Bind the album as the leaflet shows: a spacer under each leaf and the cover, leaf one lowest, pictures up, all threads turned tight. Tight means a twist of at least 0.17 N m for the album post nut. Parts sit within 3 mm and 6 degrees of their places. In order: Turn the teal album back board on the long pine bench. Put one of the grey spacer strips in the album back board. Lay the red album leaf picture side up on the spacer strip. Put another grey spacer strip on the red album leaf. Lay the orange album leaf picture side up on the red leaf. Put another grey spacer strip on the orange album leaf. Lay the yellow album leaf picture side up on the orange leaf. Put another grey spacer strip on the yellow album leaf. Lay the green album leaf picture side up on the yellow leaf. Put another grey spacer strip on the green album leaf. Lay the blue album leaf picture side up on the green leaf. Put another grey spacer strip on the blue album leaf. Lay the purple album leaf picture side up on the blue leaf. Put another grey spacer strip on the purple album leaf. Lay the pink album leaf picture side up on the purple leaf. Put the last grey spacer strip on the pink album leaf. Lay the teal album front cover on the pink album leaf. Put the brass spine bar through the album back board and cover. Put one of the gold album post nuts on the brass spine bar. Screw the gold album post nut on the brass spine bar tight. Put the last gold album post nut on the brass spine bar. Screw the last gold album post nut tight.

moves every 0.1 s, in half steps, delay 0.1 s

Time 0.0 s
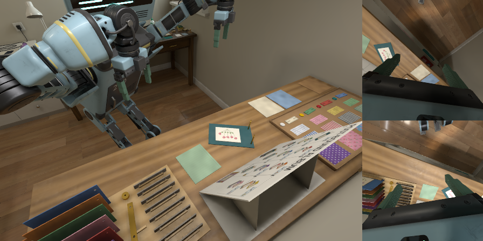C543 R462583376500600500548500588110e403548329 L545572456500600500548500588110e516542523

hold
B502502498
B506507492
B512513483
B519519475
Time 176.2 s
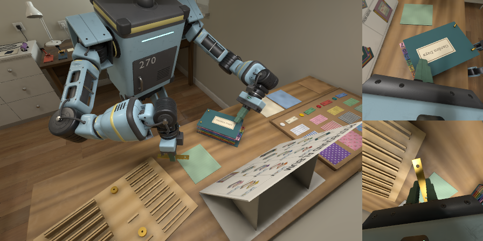C543 R495636347505600497498503600017e416595345 L559635387445572458454516587000e567611483

R579486591501442504500
R580484593500444502500e594480511
R579484591500446502500e594466513
R579482591500446502500e597472525
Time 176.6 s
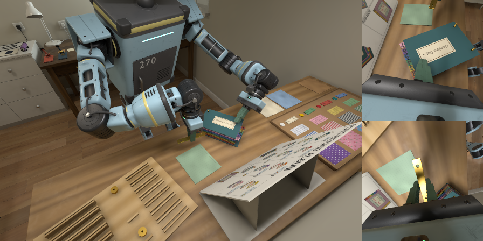C543 R512632367503600499456502590017e437591348 L559635387445572458454516587000e567611482

R579482591500446502500 L500506502
R577484590501446504500
R574488588501446504500
R557506570500452502500 L500508500
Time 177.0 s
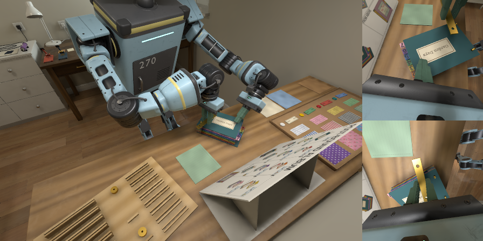C543 R529629388500600500423500563017e459587358 L559635387445572458454516587000e567611483

R536526542500464500500
R517524518502480500500
R505510505
hold
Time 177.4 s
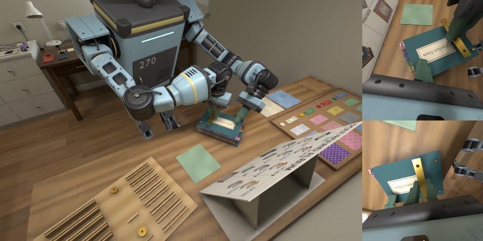C543 R534633394500600500413500549017e464588363 L559635387445572458454516587000e567611483

R500500498500500500500
L500506502
hold
R500500500 L500508502
R489502507
R473506515498498500500
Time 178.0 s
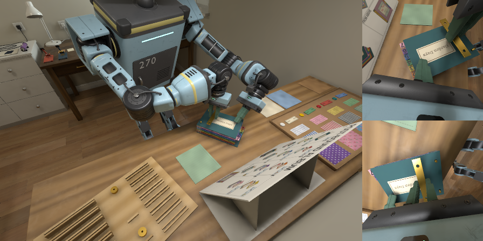C543 R533633394500600500413500549017e463588362 L559635387445572458454517587000e567611483

R466508519
R468506519500498500500
R475506517
R484506510
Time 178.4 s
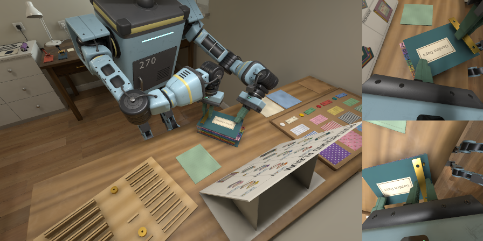C543 R527634398500600500412501547017e460591361 L559635387445572458454517587000e567611483

R491504504
hold
hold
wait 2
R502502501
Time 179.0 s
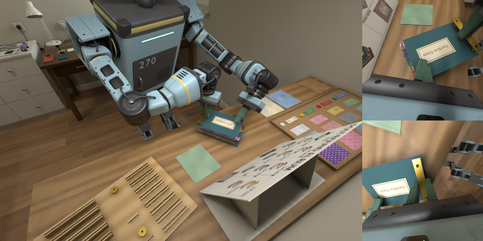C543 R525635399500600500412500547017e459591360 L559635387445572458454517587000e567611483

R502506501
R500510500
R500512500
R500512498
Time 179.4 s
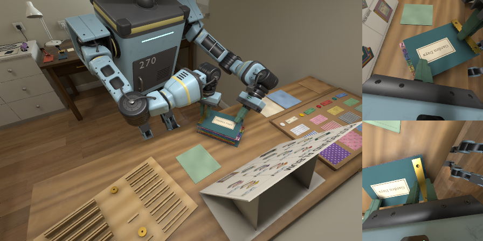C543 R526636399500600500412500547017e459592361 L559635387445572458454517587000e567611483

R500512498
R500512498
R500500500
hold
hold
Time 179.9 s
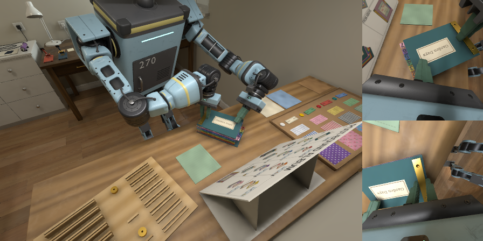C543 R525637399500600500412500547017e459593361 L559635387445572458454517587000e567611483

hold
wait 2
R500500498500500500511
hold
hold
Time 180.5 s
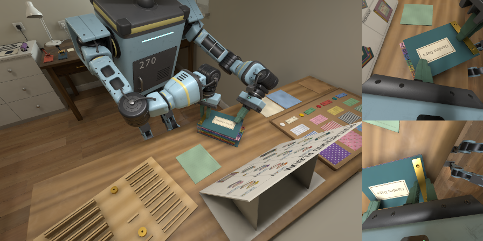C543 R525637399500600500412500547028e459593361 L559635387445572458454517587000e567611483

hold
R502500500
R502486500
R500470500500500500508e504476493
R496460493500506500500e502462483
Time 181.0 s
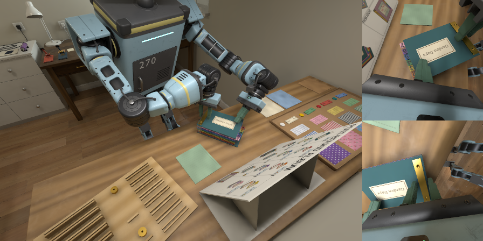C543 R525635399500600500412500547034e459590360 L559635387445572458454516587000e567611483

R492456477500516500500e492452475
R475470444500528500500e465466461
R460490409500538500500e436486452
R451508391502544501500
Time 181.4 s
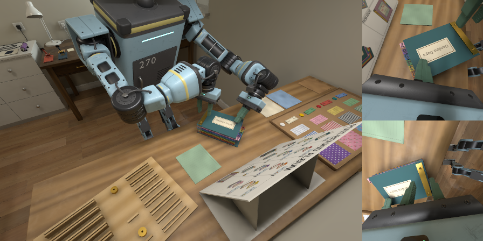C543 R521628390500600499420501561036e452584352 L559635387445572458454517587000e567611483

R451510389502544500500 L500506500
R449512389500544500500
R449510389498546500500
R449510389500546500500
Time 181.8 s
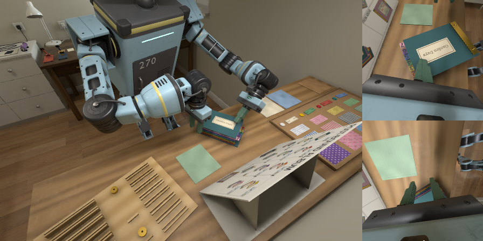C543 R510630365500600500446500584036e434584344 L559635387445572458454516587000e567611483

R449508389500546500500
R448506387500546500500e438488485
R449506389500548500500e446486489
R447504390498548500500
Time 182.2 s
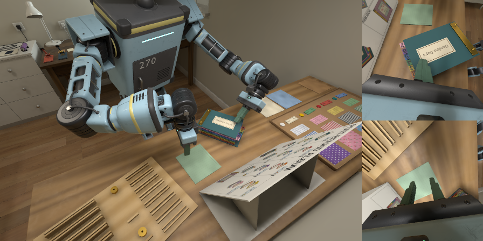C543 R498632340500600500479500598036e420583341 L559635387445572458454516587000e567611483

R447502390498548500500 L500508500
R447502390500548500500
R445502390500548500500
R445500390500548500500
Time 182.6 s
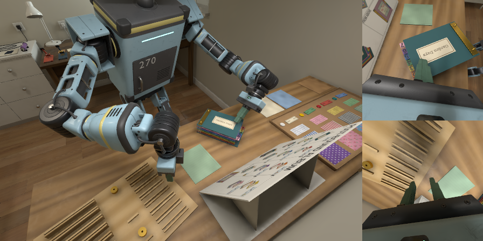C543 R486632316500600500516500599036e412581341 L559635387445572458454516587000e567611483

R445498390498548500500
R445502392498548500500e503484497
R447508398498548500500e516488498
R462520423498542500500e523502500
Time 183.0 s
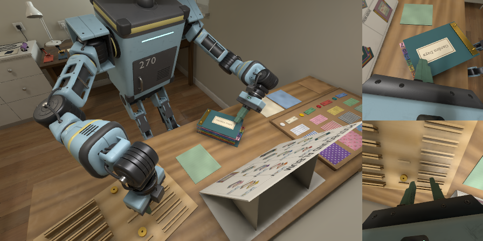C543 R473633292500600500551500586036e413579340 L559635387445572458454516587000e567611483

R478534454500530500500e522510505 L500506500
R493526479498516500500
R500510494
hold
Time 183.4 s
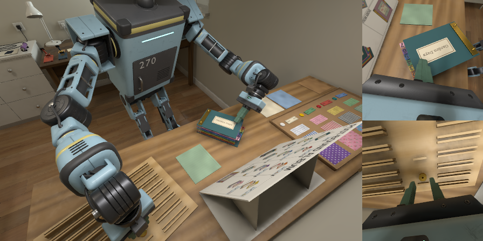C543 R469638283500600500567500574036e417580340 L559635387445572458454516588000e567611483

R500500500500500500500 L500508500
R500502500
R502520500
R502540500
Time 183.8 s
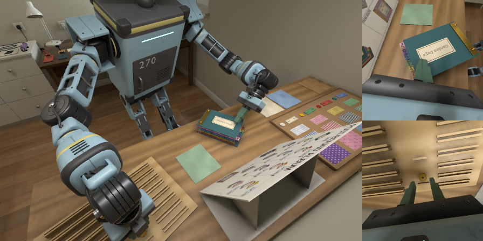C543 R469640283500600500567500574036e417581341 L559635387445572458454516587000e567611483

R500546500
R502538500
R500524498
R500508498500500498464 L500506500
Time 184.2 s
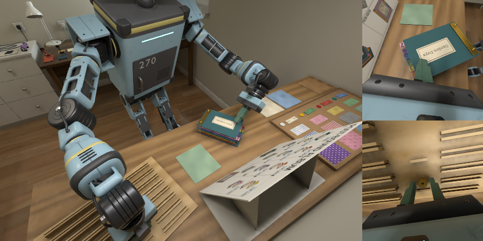C543 R469648283500600500567500574036e419584342 L559635387445572458454516587000e567611483

hold
hold
hold
R502498501
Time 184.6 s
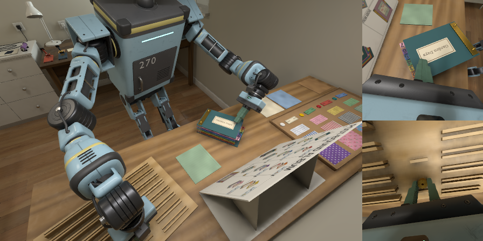C543 R468648283501600500567500574023e418584342 L559635387445572458454516588000e567611483

R503478505500496502500
R507456513500490500500
R523456542500464500500
R545468577500436500500 L500508500
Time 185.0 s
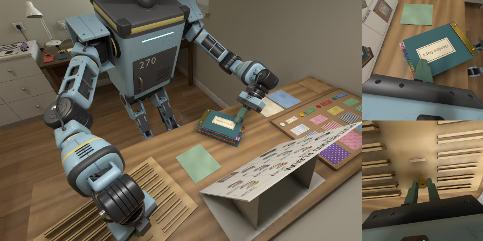C543 R471640288500600499557500582023e414582341 L559635387445572458454516588000e567611483

R554480600500422502500e479498499
R558488607500418502500e492498500
R559494609502416501500e504504501
R559494611502416501500e515506502
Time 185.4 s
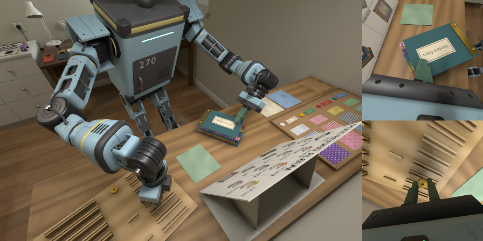C543 R484637310500600499498501600023e412583341 L559635387445572458454516587000e567611483

R557492611502416500500e523504502
R555490610502418500500
R555490610502420500500
R555490610500420502500
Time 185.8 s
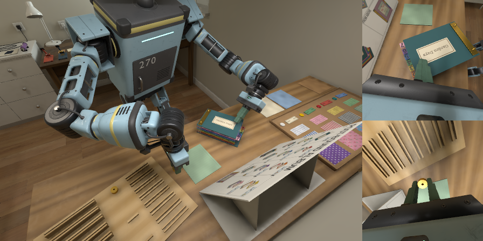C543 R496635335500600500439501579023e419584342 L559635387445572458454516588000e567611483

R555488608500420502500
R555488608500420500500
R553488610502422500500e566494514
R553488610502424500500e573490518
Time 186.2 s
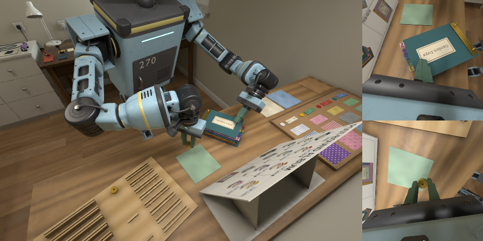C543 R508632360500600500404500529023e432584344 L559635387445572458454516588000e567611483

R553486608500424500500
R553486610500426500500
R553486610500428500500
R551486611500428500500
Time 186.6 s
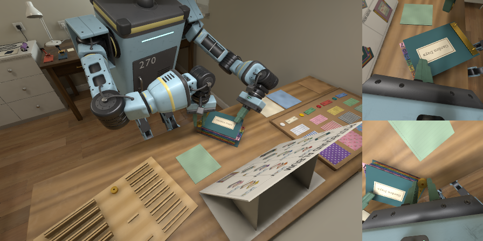C543 R520629385500600499404500473023e450582351 L559635387445572458454516588000e567611483

R551490609502428500500
R547498603502428501500
R536514577500438500500
R522528544500454500500
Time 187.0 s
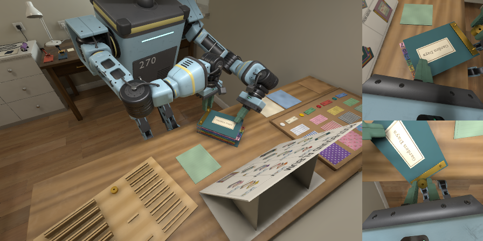C543 R530628407500600499431499428023e466581362 L559635387445572458454516587000e567611482

R509522518502474500500
R503508505
L500506500
hold
R500502498
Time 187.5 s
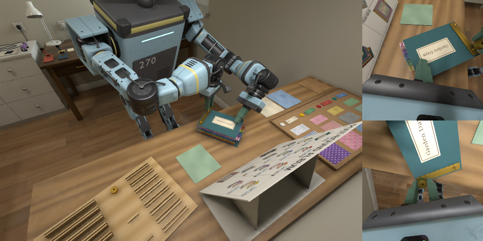C543 R531631409500600500440500420023e468582364 L559635387445572458454516588000e567611483

R502504500
R502506501
R502506501
R502506500
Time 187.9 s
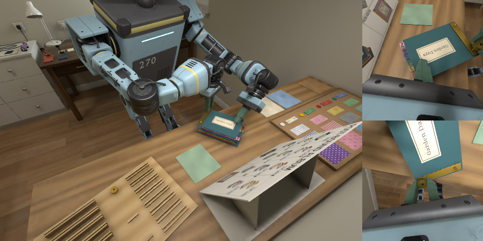C543 R531632409500600500440500420023e468583364 L559635387445572458454516588000e567611483

R502506500
R500506500
R500506500 L500508502
R500506500
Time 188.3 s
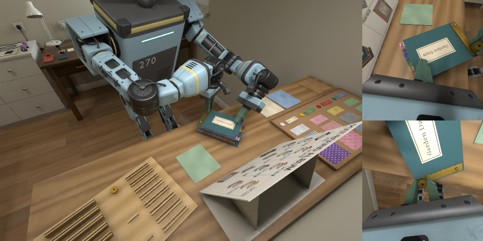C543 R531633409500600500440500420023e468583365 L559635387445572458454516587000e567611483

R502508500
R502506500
R500500500
hold
hold
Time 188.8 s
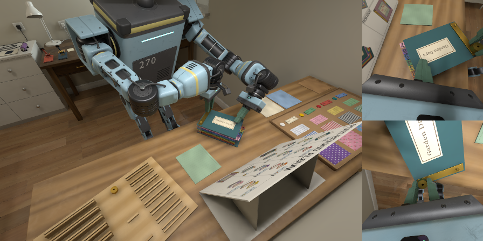C543 R531634409500600500440500420023e468584365 L559635387445572458454517587000e567611483

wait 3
R502500500500548500500
R502500500500594500500
R500500500500610500500
R500500502498612499500
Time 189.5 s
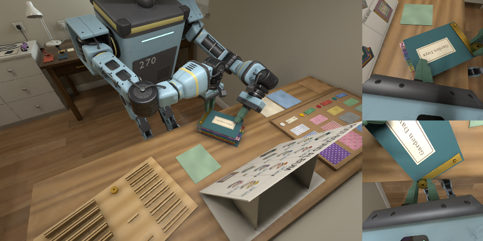C543 R531634409500600500411500455022e467587366 L559635387445572458454517587000e567611483

R502500501498612500500
R502500501500606500500
R502500501500580500500
R502500501500552500500
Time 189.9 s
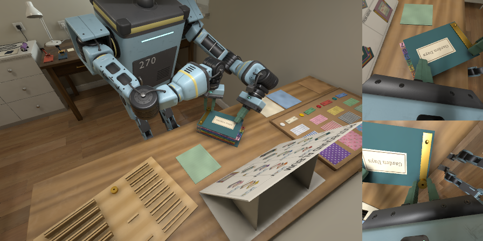C543 R531634409500600500406500534022e467592368 L559635387445572458454517587000e567611483

R502500500500540498500
R502500500500536498500
R502500500500536500500
R504500499500542500500
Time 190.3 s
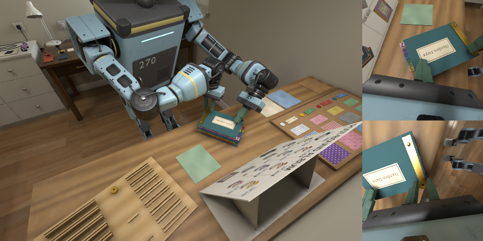C543 R531634409500600500421500561022e467594369 L559635387445572458454517587000e567611483

R504500499500568498500
R504500499500596498500e499518511
R504500499498610499500
R504500499498612499500
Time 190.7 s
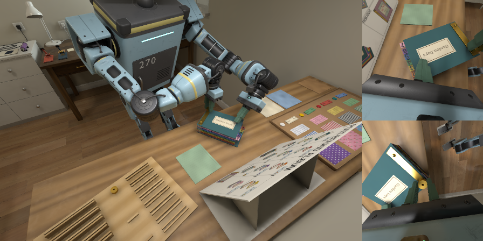C543 R531634409500600500468500595022e466598371 L559635387445572458454517587000e567611483

R504500499498612499500
R504500499500612498500
R503500497498612499500
R503500497498612499500e498526525
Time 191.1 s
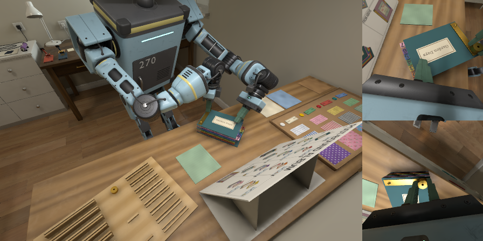C543 R531634410499600500550500586022e466605377 L559635387445572458454517587000e567611483

R503500497498612499500e500516515
R503500497498612499500e499506504
R503500497498612499500e500502500
R503500497498612499500e500500500
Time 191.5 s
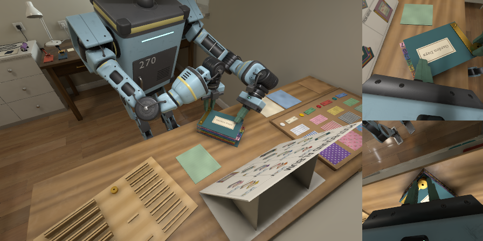C543 R531634410500600501598500519022e466608379 L559635387445572458454517587000e567611483

R503500495498614499500e500498498
R501500496498606499500e500498498
R501500496498564500500
R501500496498522500500
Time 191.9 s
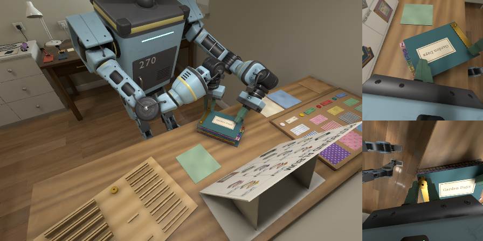C543 R531634410500600501583500444022e466608379 L559635387445572458454517587000e567611483

hold
hold
R500500500500500500500
hold
hold
